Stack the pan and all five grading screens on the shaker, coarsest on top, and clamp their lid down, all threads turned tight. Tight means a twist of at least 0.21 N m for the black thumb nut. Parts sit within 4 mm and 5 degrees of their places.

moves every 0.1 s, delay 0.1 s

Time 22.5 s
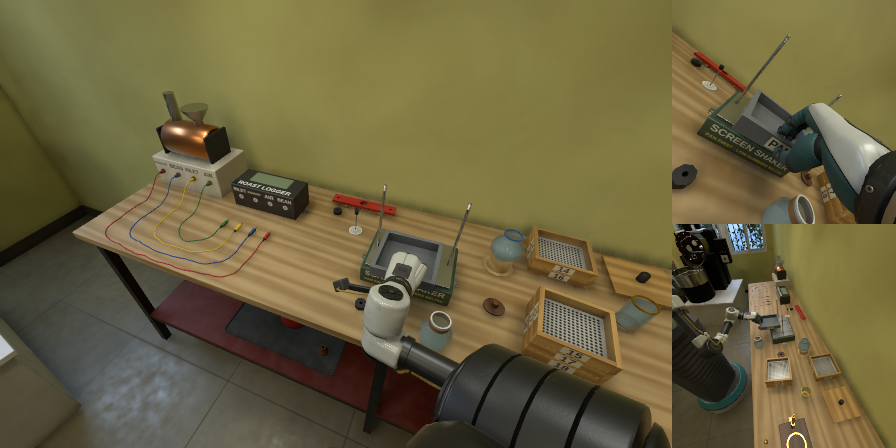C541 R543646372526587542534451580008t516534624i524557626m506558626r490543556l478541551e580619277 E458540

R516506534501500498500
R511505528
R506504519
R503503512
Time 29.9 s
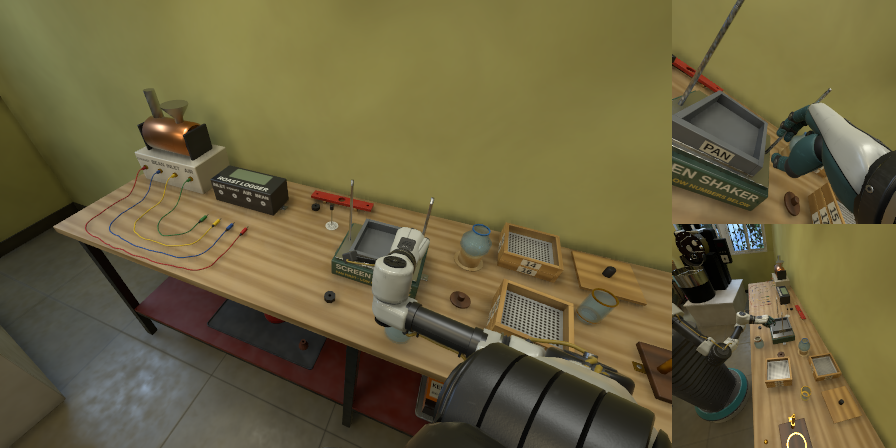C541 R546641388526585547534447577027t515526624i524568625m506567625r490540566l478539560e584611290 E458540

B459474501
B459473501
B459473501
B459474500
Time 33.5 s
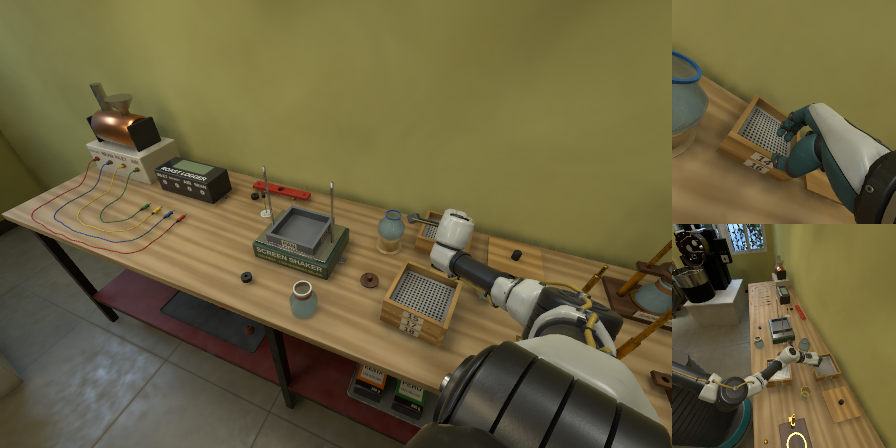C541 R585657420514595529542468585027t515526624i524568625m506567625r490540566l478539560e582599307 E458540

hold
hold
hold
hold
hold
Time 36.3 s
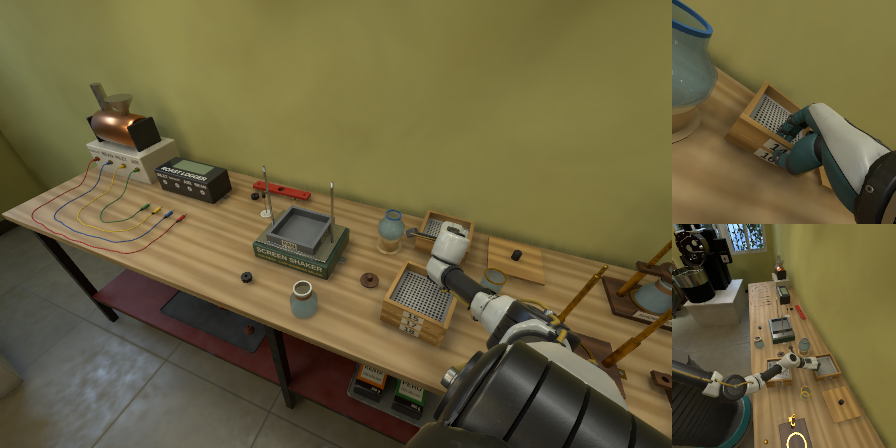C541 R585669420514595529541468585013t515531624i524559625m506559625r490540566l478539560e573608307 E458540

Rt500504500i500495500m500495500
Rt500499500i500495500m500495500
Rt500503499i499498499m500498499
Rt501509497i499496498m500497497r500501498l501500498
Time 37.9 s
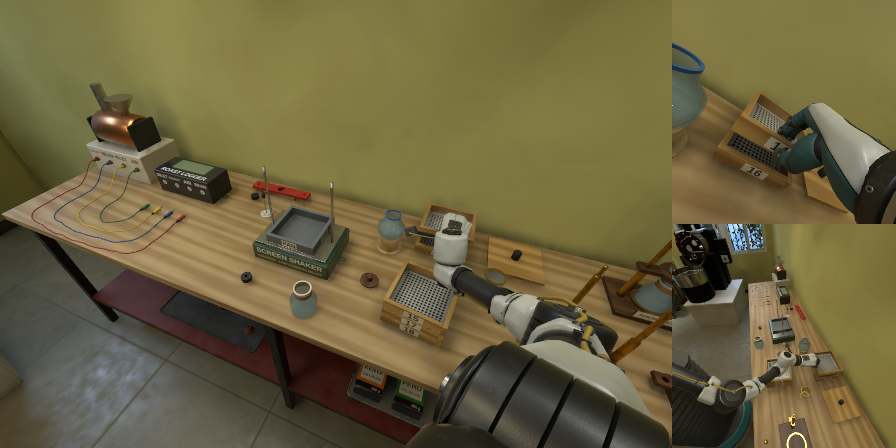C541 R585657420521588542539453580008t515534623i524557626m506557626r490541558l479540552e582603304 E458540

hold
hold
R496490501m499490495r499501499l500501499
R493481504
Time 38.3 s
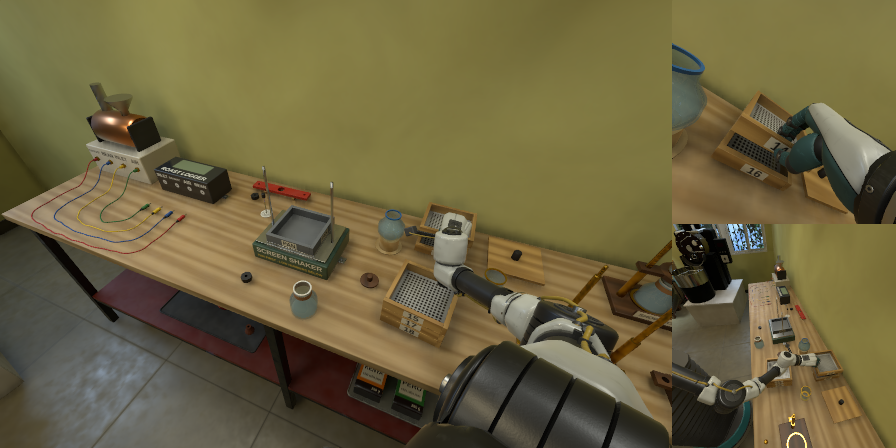C541 R585657420521589542539453580008t514534623i523557626m506557626r490542557l478541552e582603304 E458540

R488471508
R483464510501500499500
R477456512
R473452513
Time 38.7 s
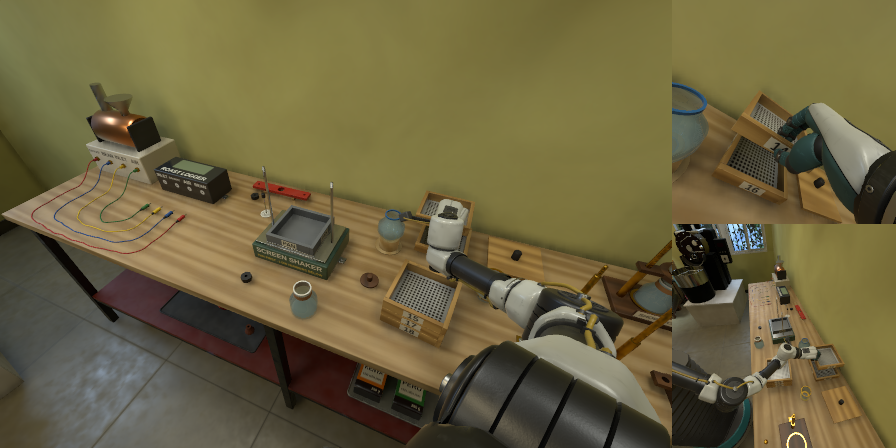C541 R579646424521588542538453580008t514534624i523557626m506557626r490542556l478542551e583599307 E458540

R471452512
R468453512501499499500
R464456510
R461458508
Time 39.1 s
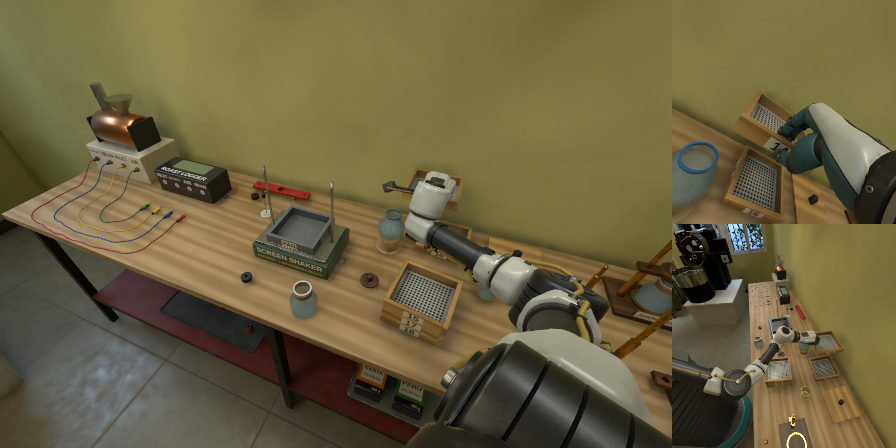C541 R567627429521588542537453580008t514534624i523557626m506557626r490542556l478542551e580596313 E458540

R458461506501500499500
R454463505
R452467503
R451469502501499499500
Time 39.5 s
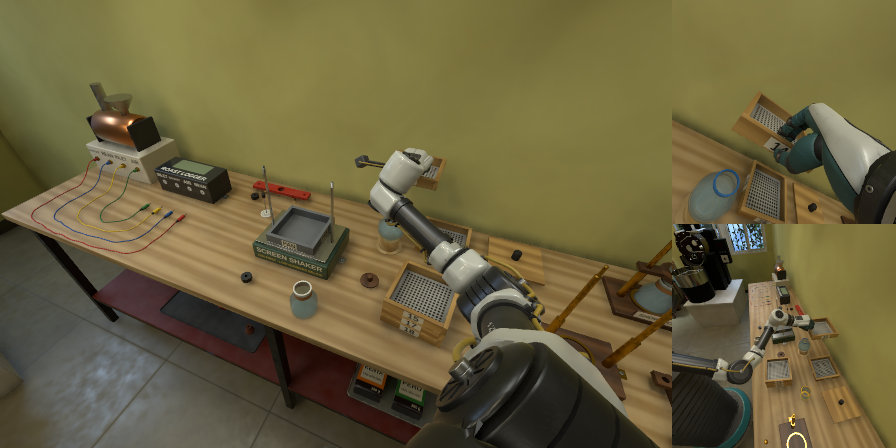C541 R550612432522588542537453580008t514534624i523557626m506557626r490542556l478542551e564602319 E458540

R450472501
R449474499
R447476498
R447479497502500499500
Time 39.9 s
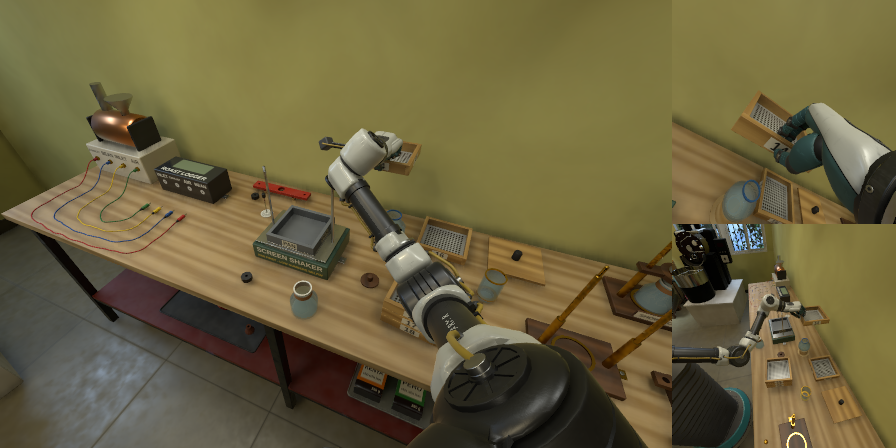C541 R529602433522588542536452580008t514534624i523557626m506557626r490542556l478542551e541606325 E458540

R446481495
R447484494
R446486493501499499500
R445490491
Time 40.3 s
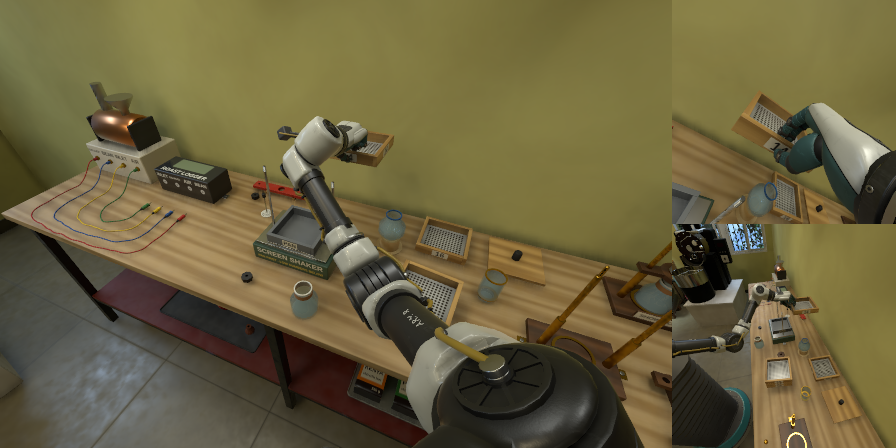C541 R507595432523587543536451580008t514534624i523557626m506557626r490542556l478542551e518604327 E458540

R446496489
R447501487
R451510485
R456519482501499499500t502513496r500501500
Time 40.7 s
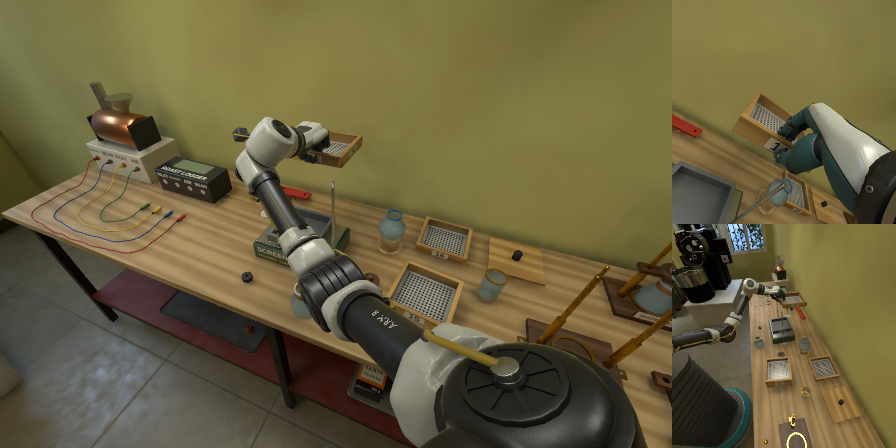C541 R484595428523587543535451580008t514534624i523557626m506557626r490542556l478542551e500600324 E458540

R464530479
R472539478
R482545479
R489548481
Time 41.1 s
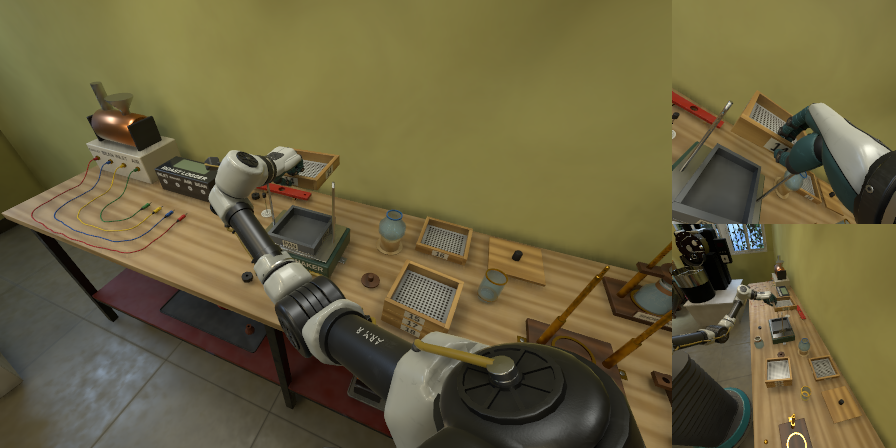C541 R470610420523587544534451580008t514533624i523557626m506557626r490543556l478542551e492604316 E458540

R494551483
R496550486
R498545489
R500538492
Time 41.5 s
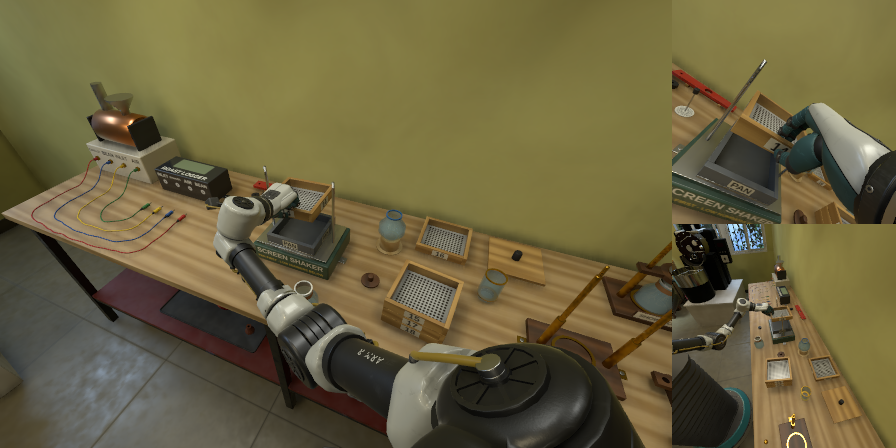C541 R467632414523587544534451580008t514533624i523557626m506557626r490543556l478542551e493612308 E458540

R501526496
R501517497
R500507498
R500502498
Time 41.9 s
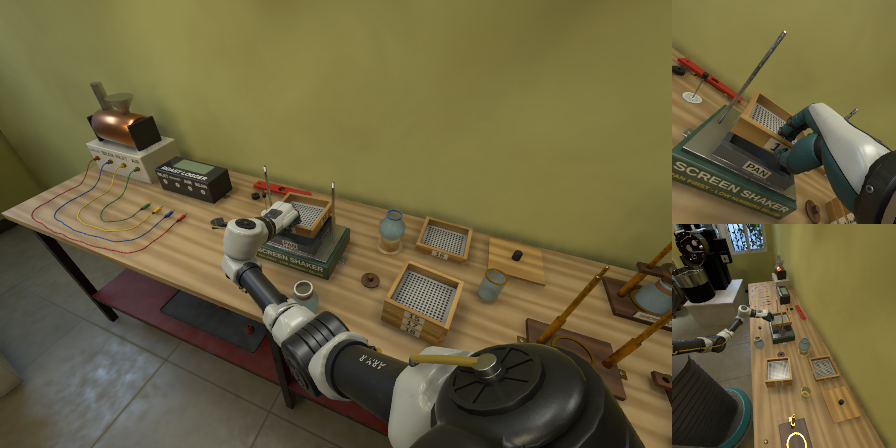C541 R468643413523587544534451580008t514533624i523556626m506557626r490543556l478542551e495615306 E458540

hold
Rt503513497i499491496m500490494
hold
hold
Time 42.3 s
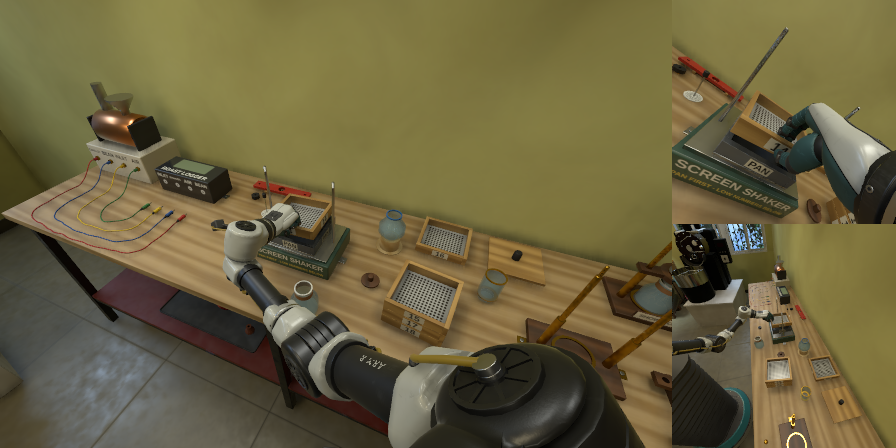C541 R467644413523587543534451580008t514533624i524556626m506556626r490543556l478542551e495615306 E458540

hold
hold
hold
R501497498
hold
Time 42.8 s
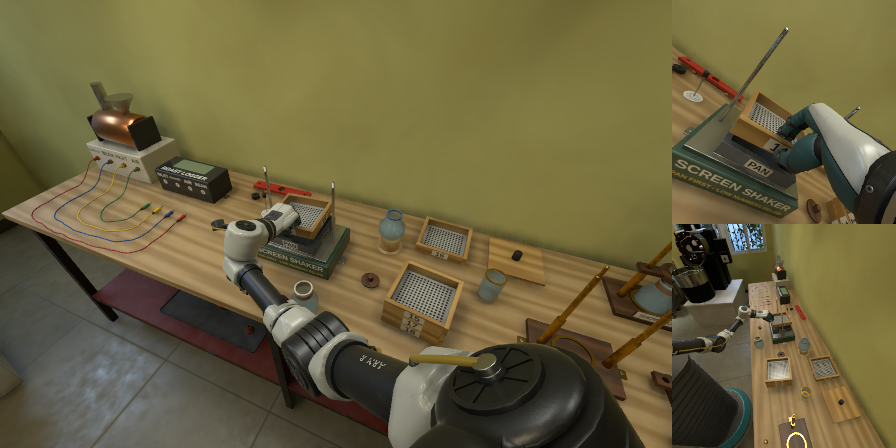C541 R467644413523587543534451580008t514533624i524556625m507556626r490543556l478542551e495615306 E458540

hold
R500496499
R500497498
R502502496500501500500
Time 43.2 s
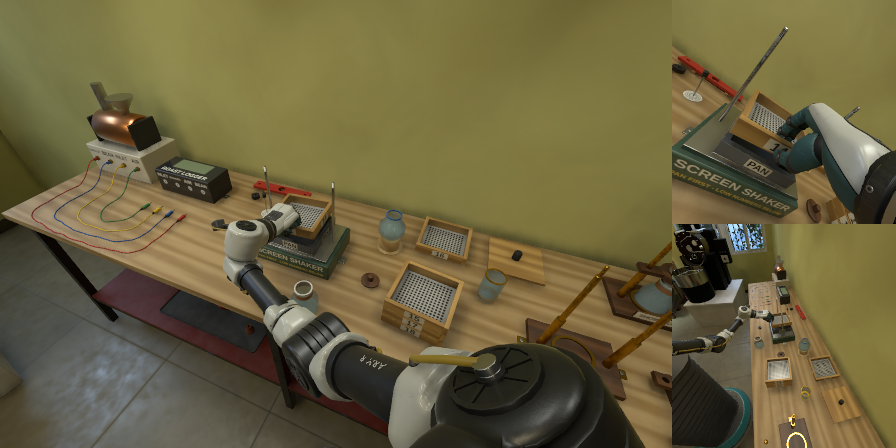C541 R468644413523587543534451580008t514533624i524556625m507556626r490543556l478542551e495615306 E458540

R504507494499503501500t504514496i498492497
R503508495
R501506497
R498503500
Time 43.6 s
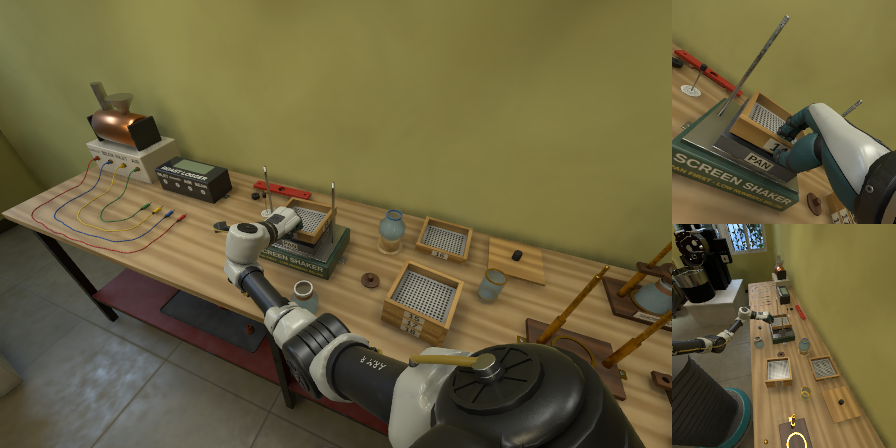C541 R469647412523588542537453580009t515533624i524556625m507556626r490543556l478542551e495615306 E458540

R497500502
R496497504
R497498504
R499499502502500501500
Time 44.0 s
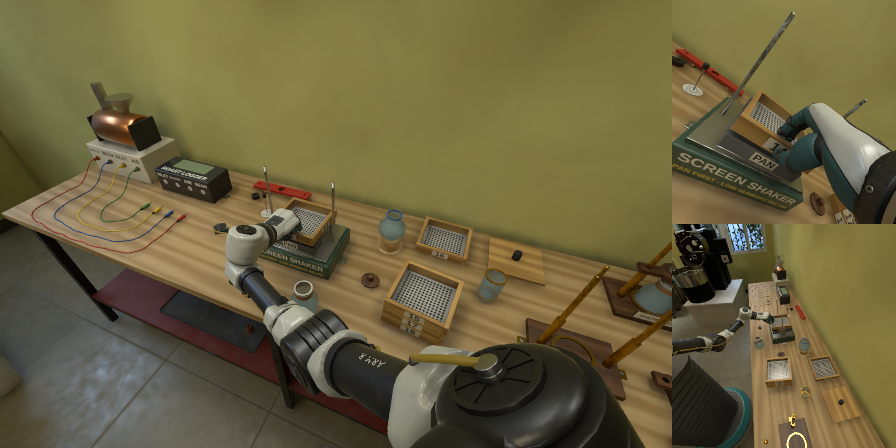C541 R468649413523588542537452580009t516532624i524556625m507556625r490543556l478542551e494613307 E458540

R501501500504500503500
R502503498504500502500
R502502498504499501500
R502500496
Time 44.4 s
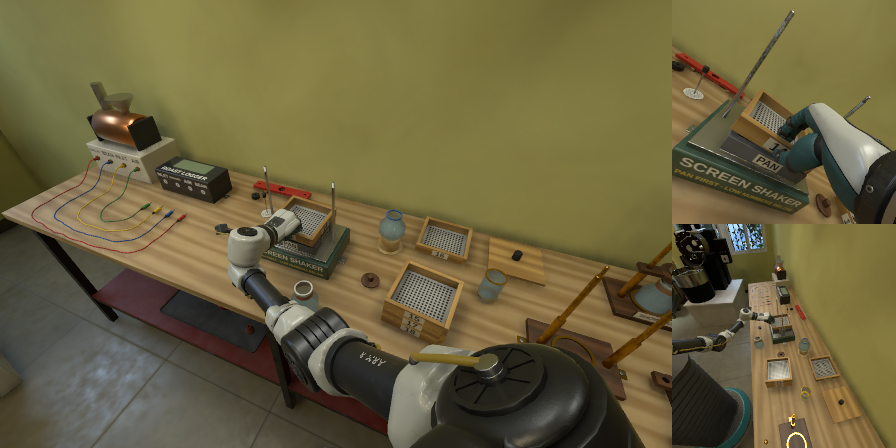C541 R468650414521587544538451578008t516532624i524556625m506556625r490543556l478542551e495614307 E458540

R503499495
hold
R501498497501500500500
hold
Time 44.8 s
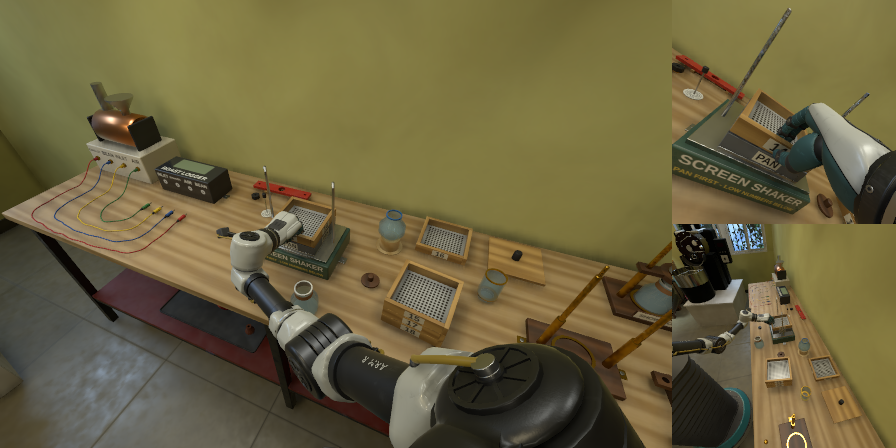C541 R468651414520586546537450578008t515532624i524556625m507556625r490543556l478542551e496616306 E458540

hold
hold
R500497497
R499497497
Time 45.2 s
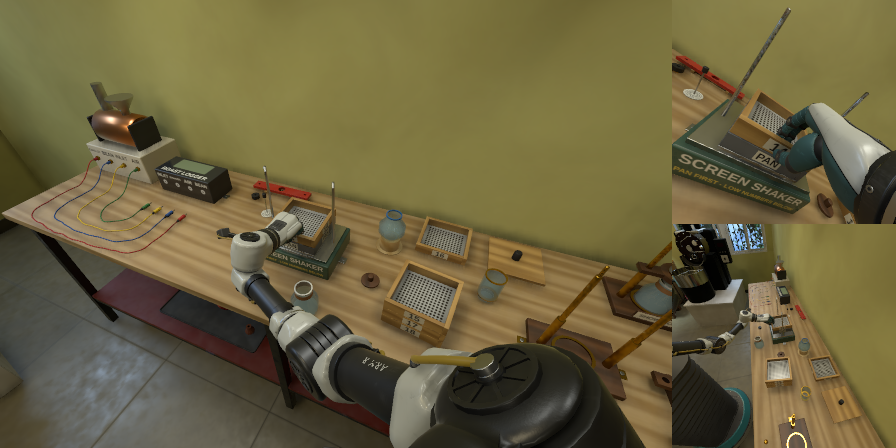C541 R469651413520586547537449578008t515532624i524556625m507556625r490543556l478542551e496616306 E458540

R499498497
R499497497
R499497497
hold
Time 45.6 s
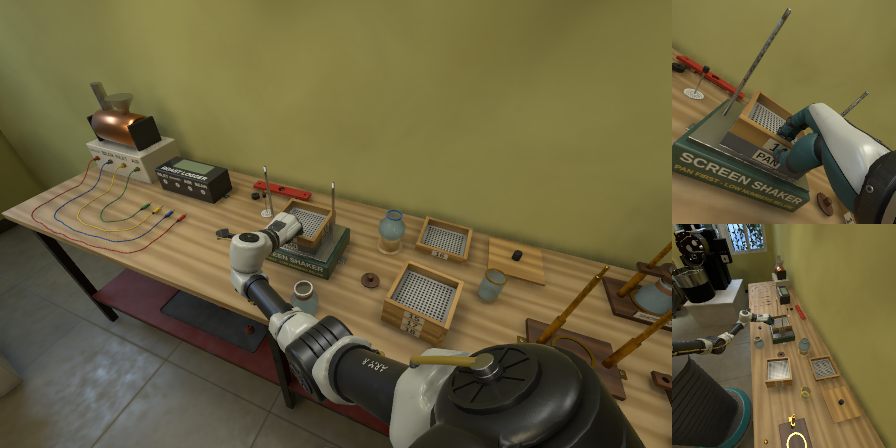C541 R468651413520586546537449578009t515532624i524556625m507556625r490543556l478542551e496616305 E458540

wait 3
R500498498500500500500t501507498i499496499m499495498
Rt501500500i500499500m500499500
Rt500498500i500502500m500502500
Rt500496500i500504499m500504499
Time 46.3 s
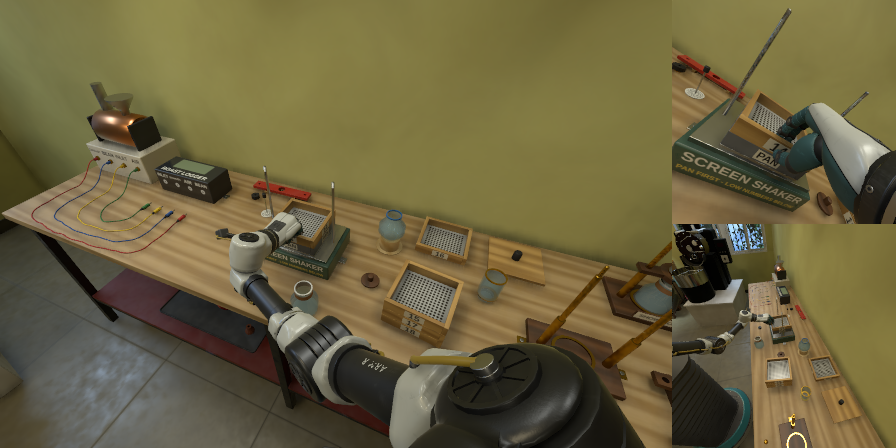C541 R468651413520587546537450578010t515532624i524557626m506557626r490543556l478542551e496616305 E458540

Rt500492500i501511499m500511499r500499502l500499501
Rt500492500i500511500m500511500r500500504l501497503
Rt500498500i500507500m500507500r500498506l500499504
Rm500501500r500499503l501499503
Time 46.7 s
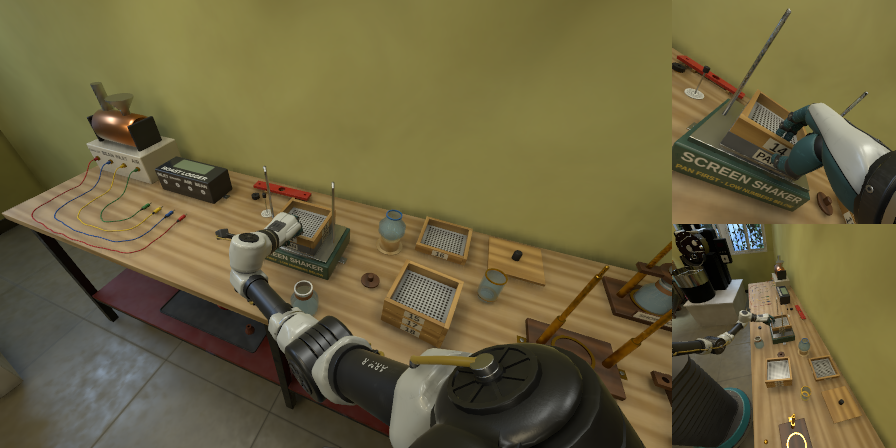C541 R468651413520586546537450578029t515524624i524567625m506568625r490542559l478540553e496616306 E458540

R500494499i499499500r500500502l500501504
R500486499r500498503l501499504
R501479498l501499504
R503479496r500499503
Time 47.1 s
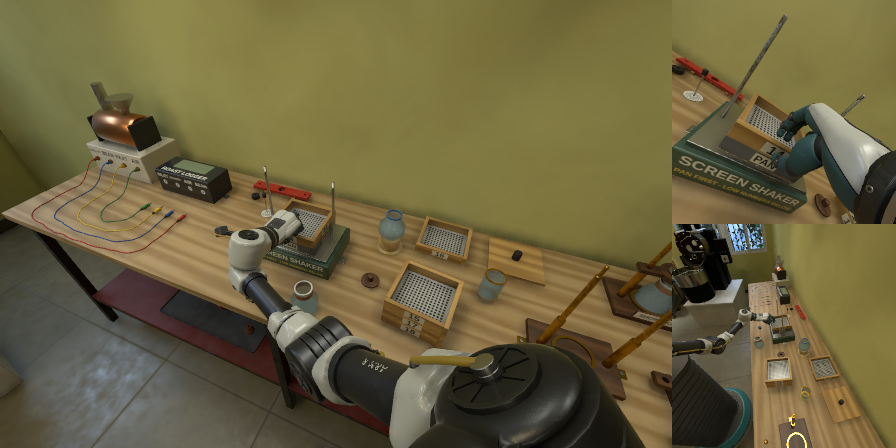C541 R468648413520586546537450578026t515526624i523567625m506568625r490540563l478539558e496616305 E458540

R509482491r500500502
R517485485500501500500
R528487478499502500500
R536488472
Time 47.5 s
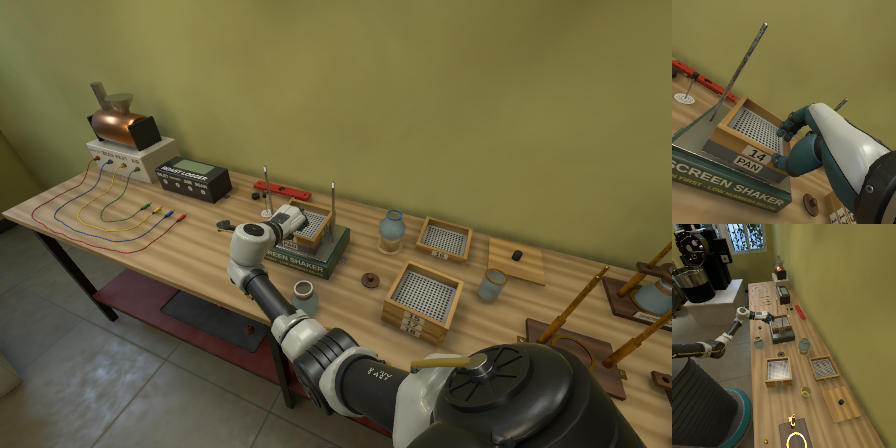C541 R473641408520587546538450578026t515526624i523567625m506568625r490540566l479539559e499620302 E458540

R541489468499501500500
R544490466500502500500
R545493466500502500500
R545497466499502499500
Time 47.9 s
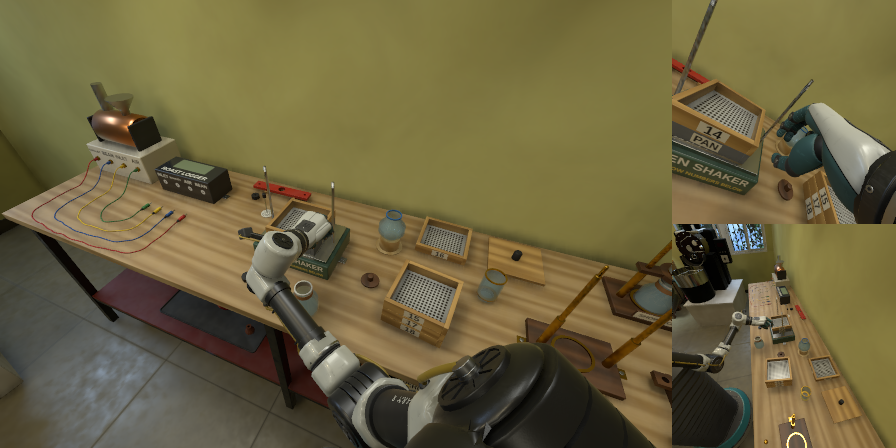C541 R490637396520587545540451577026t515526624i523567625m506568625r490540566l479539559e513630293 E458540

R546500467499503499500
R546503467499503500500
R546506467499503500500
R545508468
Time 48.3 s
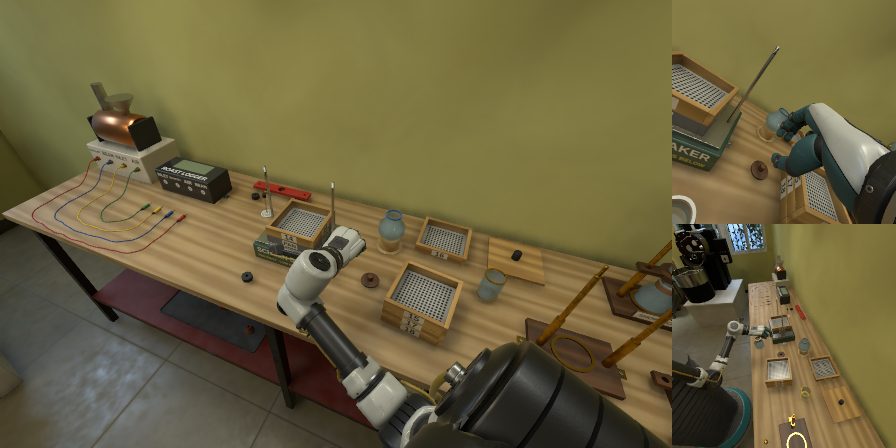C541 R510639382522588543542452577026t515526624i523567625m506568625r490540566l479539559e532635283 E458540

R545509467499502499500
R544509467
R544510467499502500500
R544510467
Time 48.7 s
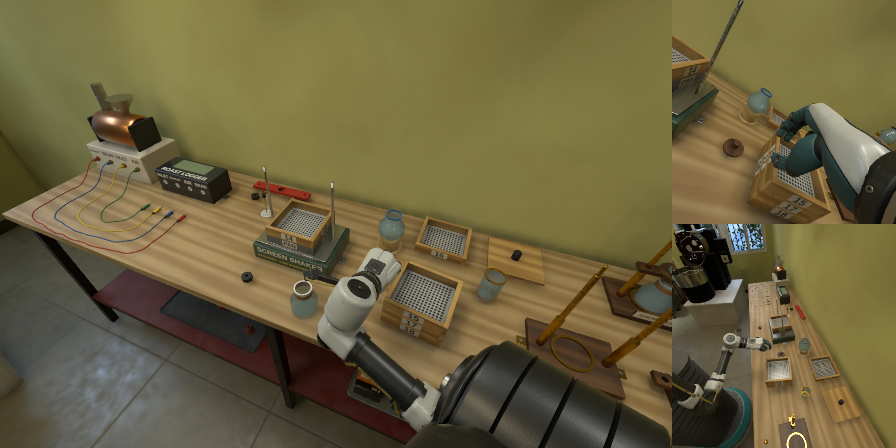C541 R529643368523588542543453577026t515526624i523567625m506568625r490540566l479539559e556633273 E458540

R540510469
R535510473
R527509479499501499500
R517507486
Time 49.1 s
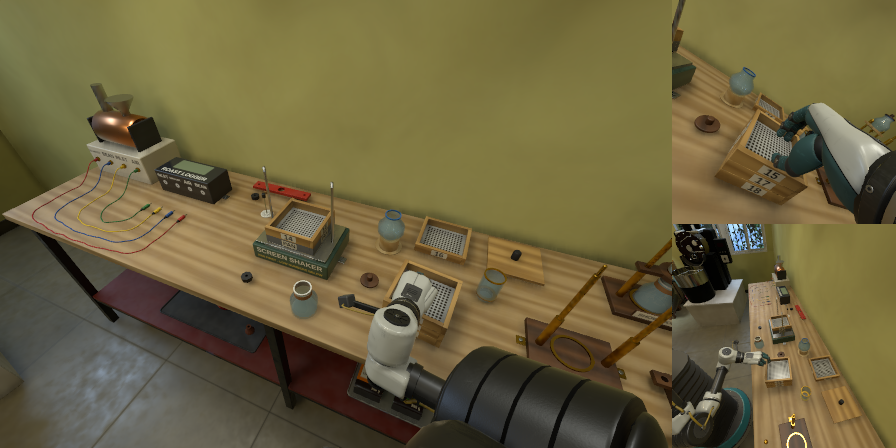C541 R545648356523588541544453576026t515526624i523567625m506568625r490540566l479539559e582619267 E458540

R508505493
R503502497
R501501498
R500499499500500500500
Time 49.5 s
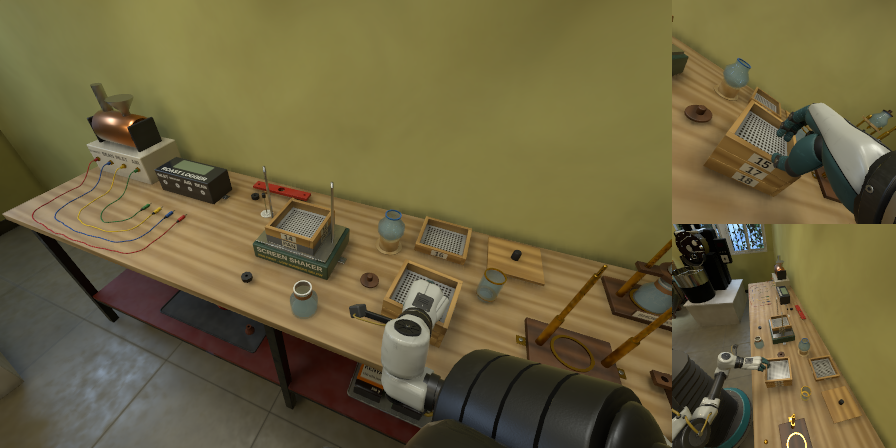C541 R549650353524588540545453576026t515526624i523567625m506568625r490540566l479539559e589613265 E458540

R499499500
hold
hold
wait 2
R497500501
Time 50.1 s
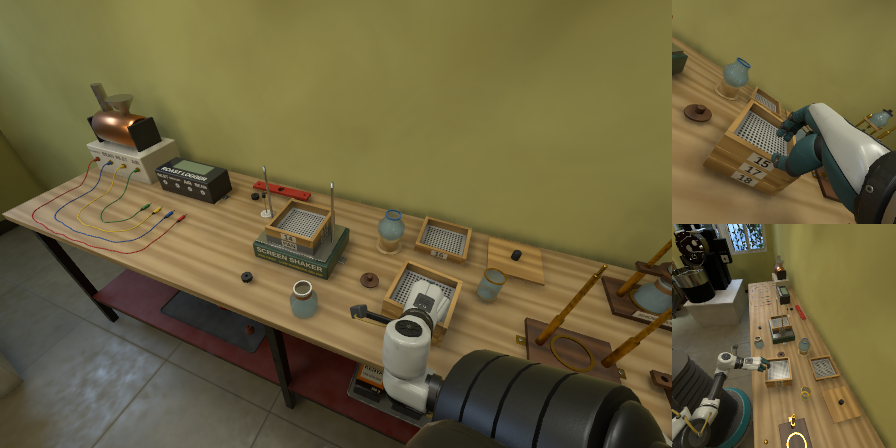C541 R549650353523588540545453576026t515526624i523567625m506568625r490540566l479539559e590612266 E458540

R496500501
hold
R498499500
hold
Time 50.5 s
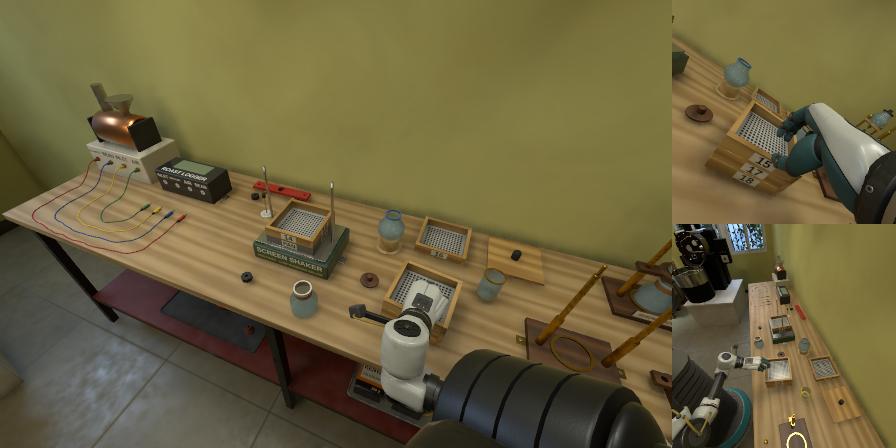C541 R549650353523588540545453576026t515526624i523567625m506568625r490540566l479539559e589613265 E458540

hold
R499503501
R499510502
R499516502
R498520501
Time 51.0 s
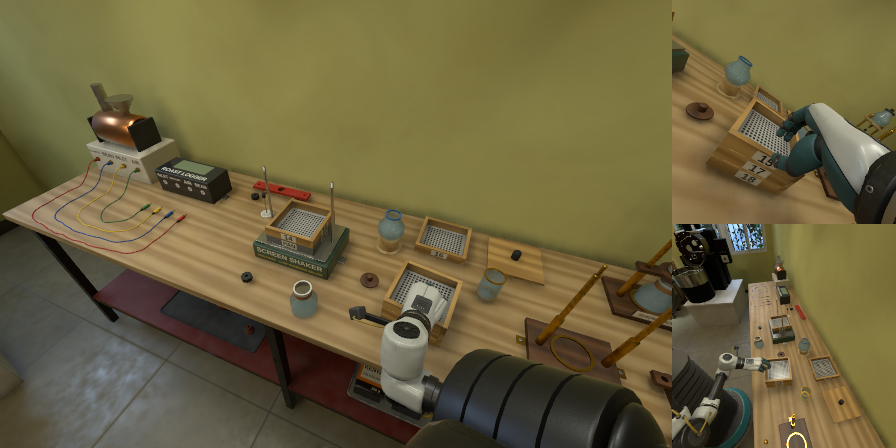C541 R549653354524588540545453576026t515526624i523567625m506568625r490540566l479539559e588614264 E458540

R498519501
R498515500
R499509500
hold
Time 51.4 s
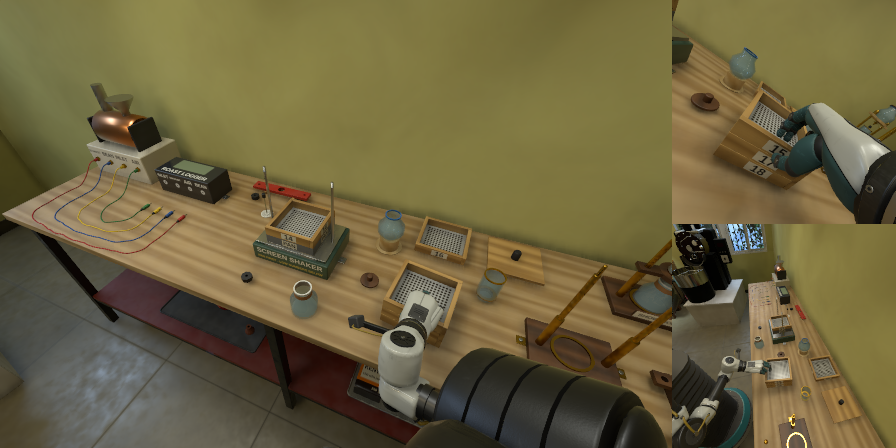C541 R549661354524588540545453576026t515526624i523567625m506568625r490540566l479539559e583618261 E458540

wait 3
R499499500
hold
hold
R499498500t500501500i500499500m500499500
Rt500505500i500496500m500495500
Ri500496500
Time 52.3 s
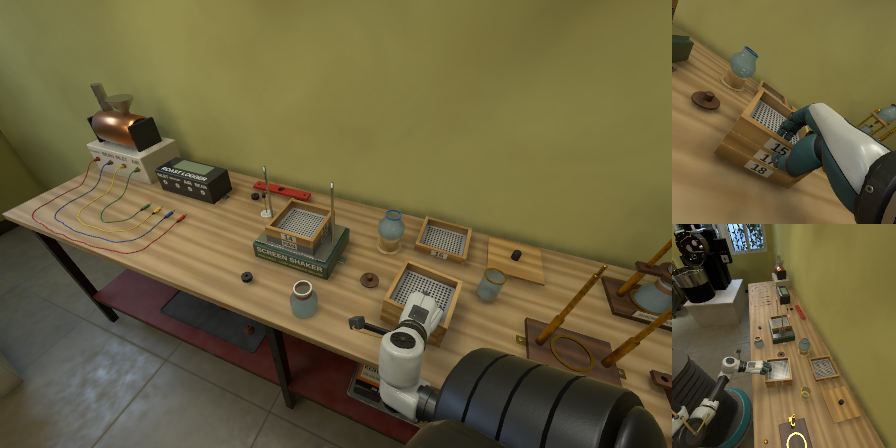C541 R549661354523588540545453576026t515526624i523567625m506567625r490540566l479539559e583618260 E458540

Rt500505500i500495500m500495500
Rt500499500i500495500m500495500
Ri500495500m500495500
Ri500495500m500495500
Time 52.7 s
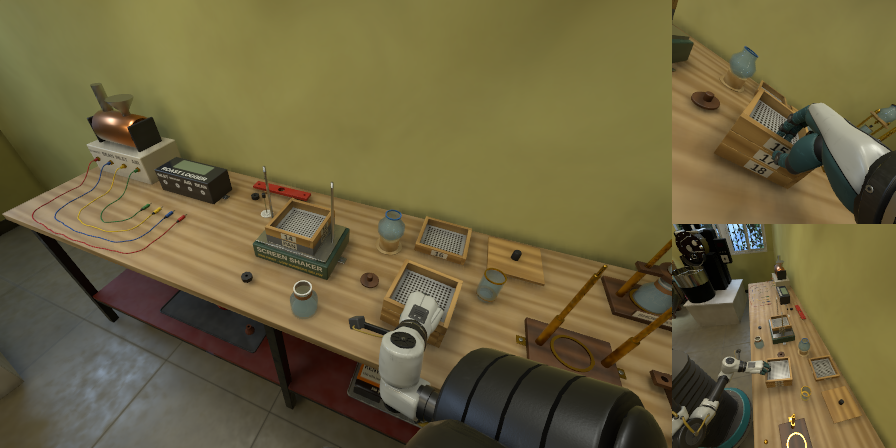C541 R549661354523588540545453576017t515530625i523561625m506561625r490540566l479539559e583618260 E458540

Ri500495500m500495500
Ri500495500m500495500
Ri500495500m500497500
Rt500504499i500499499m500499499
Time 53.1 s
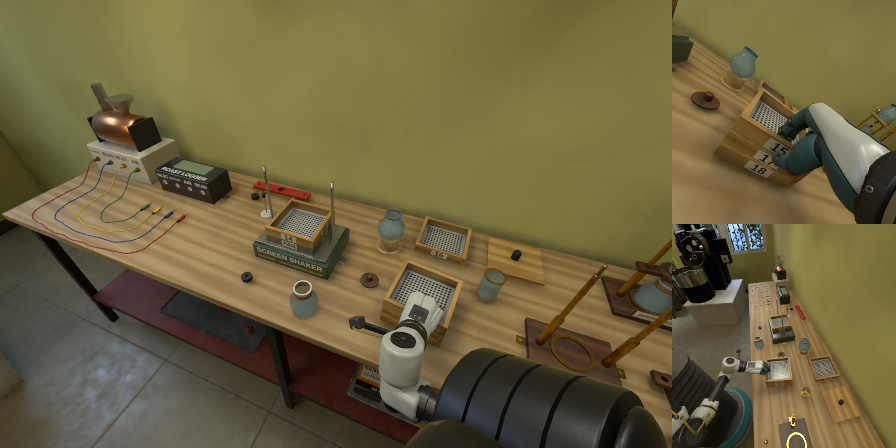C541 R549661354523588540545453576013t515528625i524556626m507556626r490540566l479539559e583618260 E458540

Rt501510498i499497498m499497498r500501499l500501499
Rt501516496i499495497m499495497r500500497l500500497
Rt501517495i499493497m499493496l501500497
Rm500492496r500500497l501500497
